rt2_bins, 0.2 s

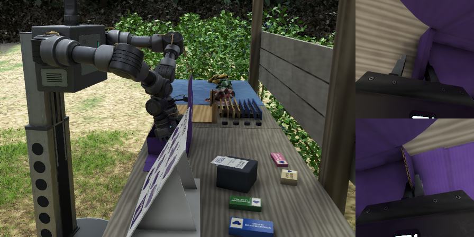R 546 -160 19, 32 3 -95, 9 -100 0, 2. L 514 89 32, 34 2 -94, 11 -99 1, 43. Base. Camera 864 -1568 562, -20 94 -27, 98 21 1

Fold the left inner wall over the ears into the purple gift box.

0 128 128 128 128 128 128 255 128 126 128 128 127 128 189 128 128 128
